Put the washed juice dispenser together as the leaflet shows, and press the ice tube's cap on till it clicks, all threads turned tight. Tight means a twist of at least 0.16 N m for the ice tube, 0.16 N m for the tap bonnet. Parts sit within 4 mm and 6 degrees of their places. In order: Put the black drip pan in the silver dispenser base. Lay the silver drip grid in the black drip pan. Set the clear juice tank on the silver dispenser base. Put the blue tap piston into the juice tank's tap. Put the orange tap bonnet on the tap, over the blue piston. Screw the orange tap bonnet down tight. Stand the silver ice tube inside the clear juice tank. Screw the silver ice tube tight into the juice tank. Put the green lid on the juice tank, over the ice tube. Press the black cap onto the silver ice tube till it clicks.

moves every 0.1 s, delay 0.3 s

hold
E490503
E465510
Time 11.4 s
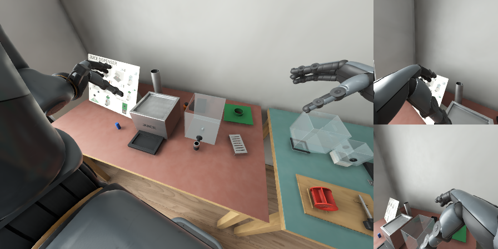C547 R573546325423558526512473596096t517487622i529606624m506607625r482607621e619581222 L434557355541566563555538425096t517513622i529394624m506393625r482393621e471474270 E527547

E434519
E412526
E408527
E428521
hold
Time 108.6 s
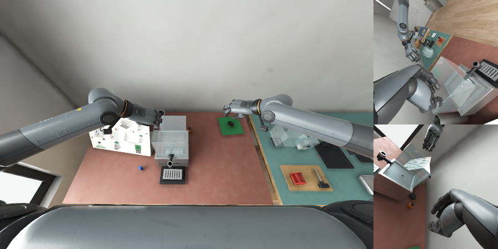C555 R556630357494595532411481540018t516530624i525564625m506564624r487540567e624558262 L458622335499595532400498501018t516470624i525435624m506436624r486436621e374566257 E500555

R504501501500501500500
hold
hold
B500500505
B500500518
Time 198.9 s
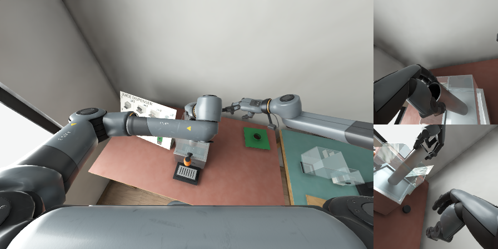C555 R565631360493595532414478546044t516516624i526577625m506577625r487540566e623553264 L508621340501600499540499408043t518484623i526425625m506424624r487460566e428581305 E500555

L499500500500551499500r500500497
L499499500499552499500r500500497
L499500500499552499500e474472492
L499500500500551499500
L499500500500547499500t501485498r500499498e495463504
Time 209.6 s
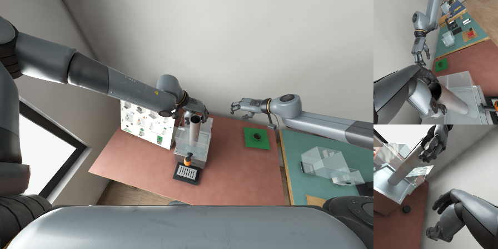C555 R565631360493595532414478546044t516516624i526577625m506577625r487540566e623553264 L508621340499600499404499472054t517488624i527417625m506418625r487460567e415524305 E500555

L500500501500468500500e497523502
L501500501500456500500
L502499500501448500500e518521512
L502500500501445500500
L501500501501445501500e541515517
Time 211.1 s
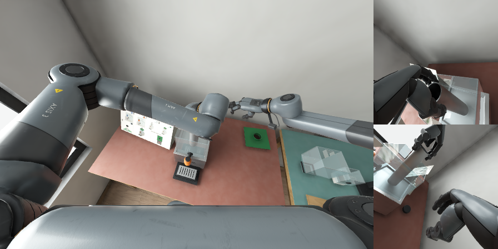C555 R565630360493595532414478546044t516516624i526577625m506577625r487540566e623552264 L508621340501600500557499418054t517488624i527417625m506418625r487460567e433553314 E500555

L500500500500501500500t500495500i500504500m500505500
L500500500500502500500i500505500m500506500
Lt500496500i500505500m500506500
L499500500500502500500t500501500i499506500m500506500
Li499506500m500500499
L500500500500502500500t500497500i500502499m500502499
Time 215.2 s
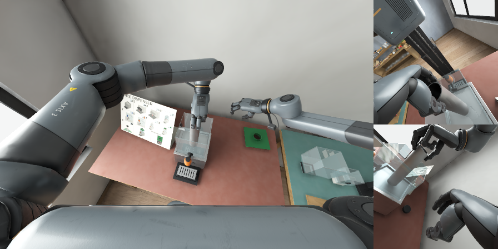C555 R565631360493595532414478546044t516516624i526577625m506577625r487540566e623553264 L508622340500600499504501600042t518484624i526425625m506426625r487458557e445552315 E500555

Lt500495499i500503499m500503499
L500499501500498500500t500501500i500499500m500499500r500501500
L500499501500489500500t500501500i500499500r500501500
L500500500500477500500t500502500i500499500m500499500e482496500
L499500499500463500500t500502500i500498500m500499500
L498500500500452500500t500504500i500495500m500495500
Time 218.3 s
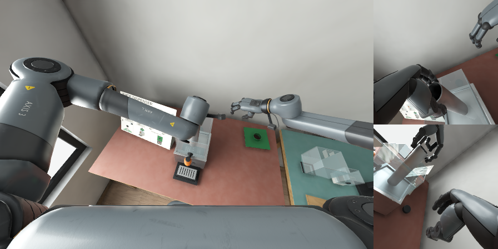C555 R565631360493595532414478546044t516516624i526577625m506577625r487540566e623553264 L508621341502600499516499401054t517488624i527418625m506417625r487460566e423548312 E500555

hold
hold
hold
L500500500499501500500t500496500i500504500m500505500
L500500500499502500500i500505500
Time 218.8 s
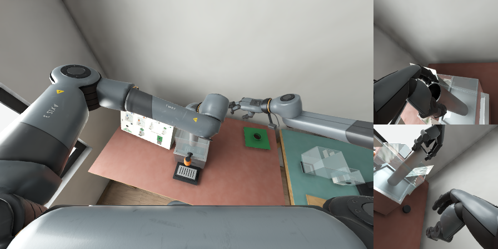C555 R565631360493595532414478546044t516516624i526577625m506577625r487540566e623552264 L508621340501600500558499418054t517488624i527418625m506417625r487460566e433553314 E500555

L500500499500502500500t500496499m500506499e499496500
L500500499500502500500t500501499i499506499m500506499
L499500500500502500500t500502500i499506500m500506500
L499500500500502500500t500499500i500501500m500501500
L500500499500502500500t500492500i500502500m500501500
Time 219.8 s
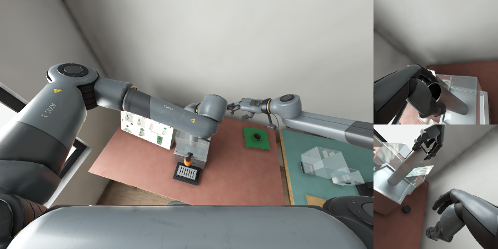C555 R565631360493595532414478546044t516516624i526577625m506577625r487540566e623553264 L508622340501600499552499414043t517485624i526424625m506425625r487460566e432552314 E500555

L500500500500553500500i499509498r500500497e460483486
L500500500500554499500
L500501500499554499500r500499497
L499501500499551500500e485475490
L499500500500539499500
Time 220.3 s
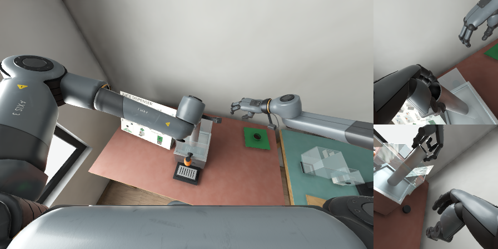C555 R565631360493595532414478546044t516516624i526577625m506577625r487540566e623553264 L508622340500600499489499401042t517484624i526425625m506426625r487460561e416545309 E500555

L500500500500525499500r500499499
L500500500499519500500
L500500500499518500500
L500501500500518500500r500499499
L499500501500518500500e529466501
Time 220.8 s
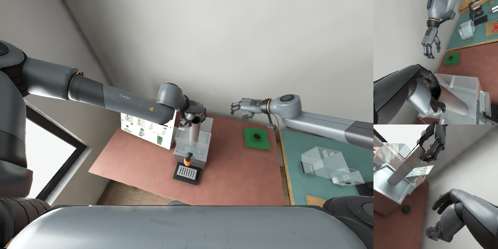C555 R565631360493595532414478546044t516516624i526577625m506577625r487540566e623553264 L508622340500600499415499448042t517484624i526425625m506426625r487459557e409534305 E500555

L499500501500516500500
L500500501501514500500
L500500500500514500500
L499500500499514500500
L499500500500515500500e488532503
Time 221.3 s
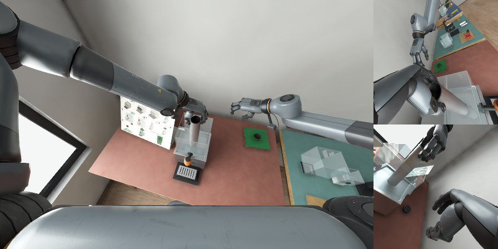C555 R565631361493595532414478546044t516516624i526577625m506577625r487540566e623553265 L508622340500600499402500479042t517484624i526425624m506426625r486457556e420520306 E500555

L500500500500515500500e489532502
L500500500500514500500e493529502
L499500500500523501500e500534504
L499500500500539501500
L499500501499550500500
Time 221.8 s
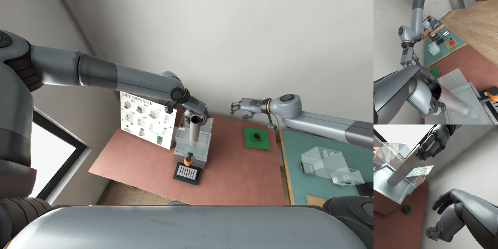C555 R565631360493595532414478546044t516516624i526577625m506577625r487540566e623553264 L509622340500600499400500506042t517484624i526425624m506426625r486457556e414535307 E500555

L500500501499553500500e541520513
L500500501500555500500
L500499501500555500500e551506509
L500499501500549500500e547497506
L500499501500539501500
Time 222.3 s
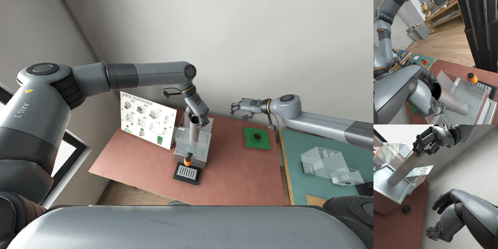C555 R565631360493595532414478546044t516516624i526577625m506577625r487540566e623553264 L508622340499600499430500571042t517484624i526425624m506426625r486457556e424551312 E500555

L500499501501525501500
L500499501501511501500
hold
hold
hold
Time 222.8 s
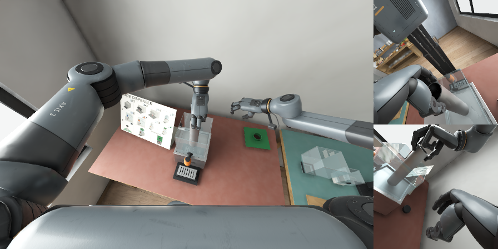C555 R565631360493595532414478546044t516516624i526577625m506577625r487540566e623552264 L508622340500600499502501600042t517484624i526425625m506426625r486457556e444552315 E500555

Lt500492499i500504500m500504499
L500499501500497500500t501500500i500501500m500501500
L500499500500487500500t500501500i500499500m500499500e490497500
L500500500500476500500t500502500i500499500m500499500
L499500500500465500500t500502500i500498500m500498500e469495498
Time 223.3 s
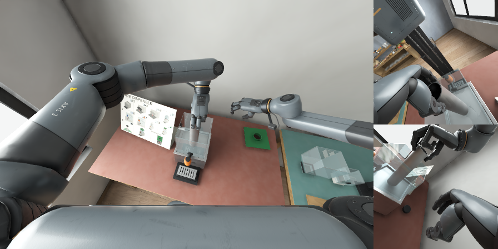C555 R565631360493595532414478546044t516516624i526577625m506577625r487540566e623552264 L508622340499600499503501600043t517484624i526424625m506425625r486457556e445552315 E500555

L499500500500456500500t500503500i500498500m500498500
L499500500500452500500t500503500i500495500m500495500r500501504e456492493
L499501499500450499500r500501505
L499500499500450499500r500500506e458482487
L500500499500452500500r500501505
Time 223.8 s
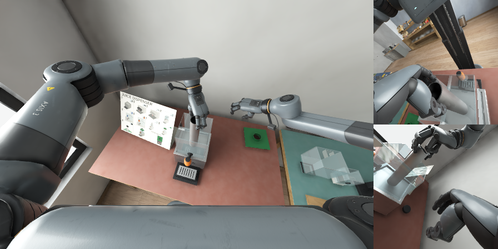C555 R565631360493595532414478546044t516516624i526577625m506577625r487540566e623553264 L508622340499600499446500584050t517488624i526421625m506422625r486457556e433551314 E500555

L500500499500458500500t500499500r500501505
L500500499501465499500e488469491
L501500500501468499500
L500500500500473500500e511457495
L500500499500478500500e510469496
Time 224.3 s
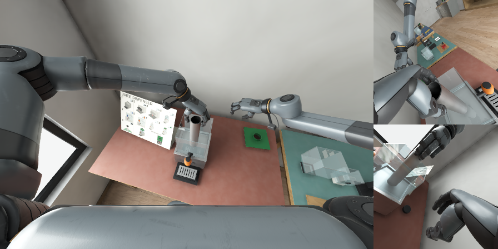C555 R565631360493595532414478546044t516516624i526577625m506577625r487540566e624553265 L508622340499600498401499512054t517489624i527418625m506418625r487459565e414540308 E500555

L500500498500480500500e494498497
L500500498500481499500e479526497
L499500500500479499500
L499501501500469500500e479542497
L500500501501460500500
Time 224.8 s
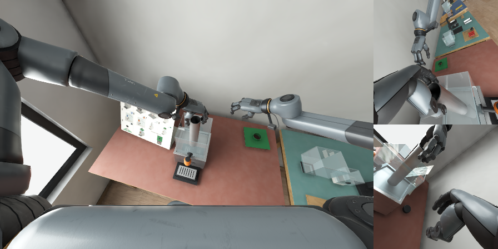C555 R565631360493595532414478546044t516516624i526577625m506577625r487540566e623553265 L508622340499600498406499467054t517488624i527418625m506418625r487459566e414526306 E500555

L501499502501460499500
L502498501501468499500
L502499500501482500500
L500500500500493501500
hold
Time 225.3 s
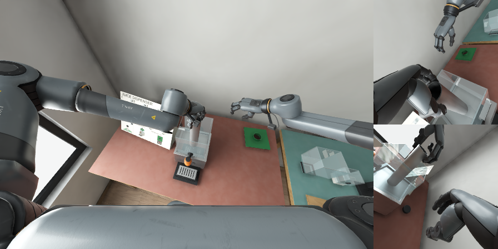C555 R565631360493595532414478546044t516516624i526577625m506577625r487540566e623553264 L508622340501600498442499418054t517488624i527418625m506418625r487459566e407546305 E500555

L499500500500500500500
hold
Lt500499500i500502500m500502500
L501500500500501500500t500495500i500505500m500506500
L500500500500502500500
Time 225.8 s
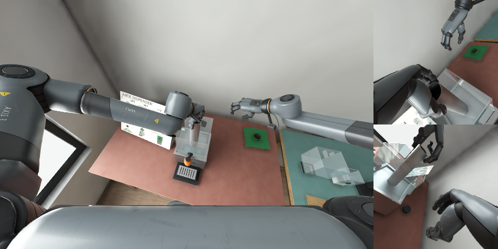C555 R565631360493595532414478546044t516516624i526577625m506577625r487540566e623553264 L508622340501600499452499412054t517488624i527418625m506418625r487459566e409548306 E500555

Lt500496500i500505500m500506500
L500500500500502500500t500501500i499505500m500506500
Li499506500m500501500
L500500500500502500500t500495499i500502499m500502498
L499500499500502500500t500488498i500503499m500504498r500500498
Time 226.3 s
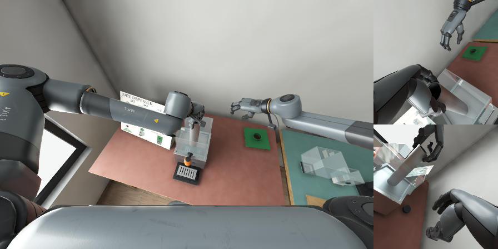C555 R565631360493595532414478546044t516516624i526577625m506577625r487540566e623553264 L508622340501600499450499413045t517485624i526423625m506424625r487459566e409548306 E500555

L499500499500502500500t501483498i500505499m500507498r500500497
L500500499500509500500t500485498i500506499
L500500500500518500500t500485498i499508499m500508498r500500497e495490497
L500500500500529500500r500500497
L500500499499537500500
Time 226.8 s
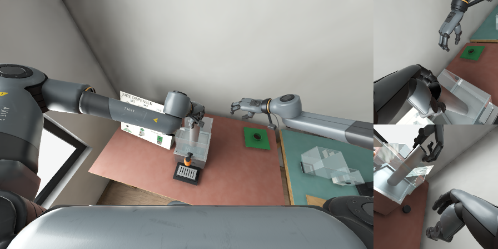C555 R565631360493595532414478546044t516516624i526577625m506577625r487540566e623553264 L508622340500600499447499415042t517484623i526424625m506425624r487459564e408548305 E500555

L500500499499534500500r500500497e508466501
L500500499500527500500
L499500500500523500500
L499500501500522500500t502485498r500499498e514482503
L499500501500522501500e505506504
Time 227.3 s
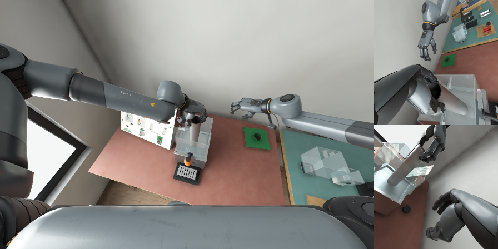C555 R565631360493595532414478546044t516516624i526577625m506577625r487540566e623553264 L509622340500600498409499458042t516483624i526424625m506425624r487459560e408537304 E500555

L499500500500521500500
L499500499500513500500t500485498r500499499
L500500499500505500500
L500500499
hold
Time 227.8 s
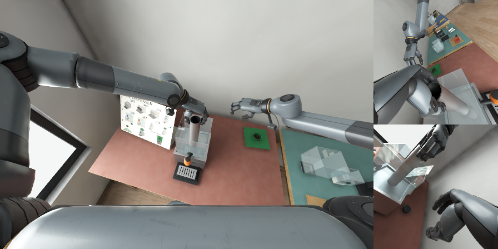C555 R565631360493595532414478546044t516516624i526577625m506577625r487540566e623553264 L508622340500600499400500496042t518484624i526424625m506426624r487458557e413533306 E500555

L500500500500501500500t501484497i499509499m500508498
L499500500500507500500t501483497m500509498
L499500500500514500500
L500500500499517500500
L500500500499516500500
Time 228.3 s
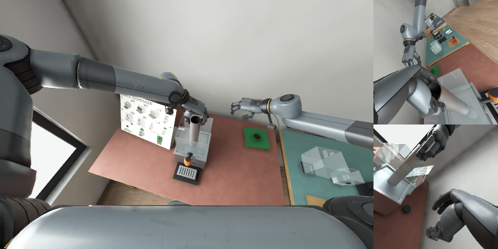C555 R565631360493595532414478546044t516516624i526577625m506577625r487540566e623553264 L508622340500600499400500500042t517483624i526424625m506426624r486457557e413535307 E500555

L500500499500516500500e507510504
L500500499500517500500
L500500500500517500500
L499500500500516500500
L499499500500516501500
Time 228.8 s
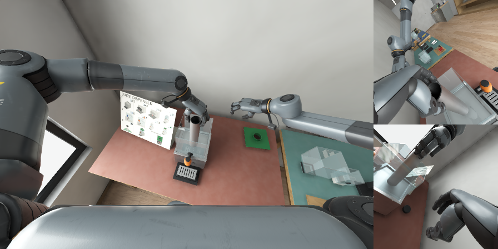C555 R565631360493595532414478546044t516516624i526577625m506577625r487540566e623553264 L508622340500600498405500530042t517483624i526424625m506426625r486457557e414543308 E500555

L500500500500516501500
L500500500500517500500e514504505
L499499500500517500500
L500499500500516500500
L500499500500516500500
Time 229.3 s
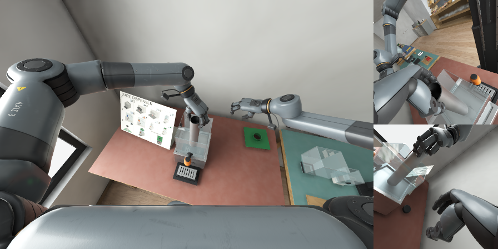C555 R565631360493595532414478546044t516516624i526577625m506577625r487540566e623553264 L508622340499600498419501558042t517483624i526424625m506426625r486457557e420548311 E500555

L500499500500516500500
L500499500500516500500
L500499500501512501500
L499499500501508501500e509496502
L500500500500500500500t497483497i499510498m500508498
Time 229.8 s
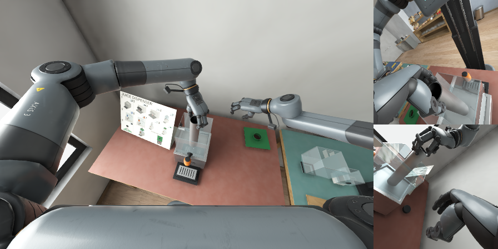C555 R565631360493595532414478546044t516516624i526577625m506577625r487540566e623552264 L508622340500600498441501580042t519483624i526424625m506426625r486457557e428551313 E500555

hold
hold
hold
hold
L500500500500501500500
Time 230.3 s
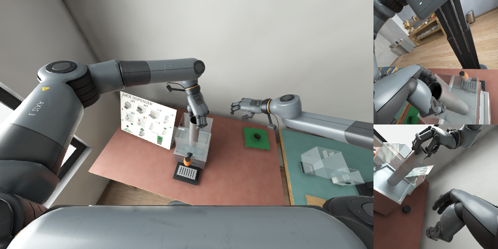C555 R565631361493595532414478546044t516516624i526577625m506577625r487540566e623553265 L508622340499600499445501584041t518483624i526424625m506426625r486457557e430551314 E500555

L500500500500505500500
L500500500500509500500
L500499500500510500500t497483497
L500500500500509500500
L500500500500506500500
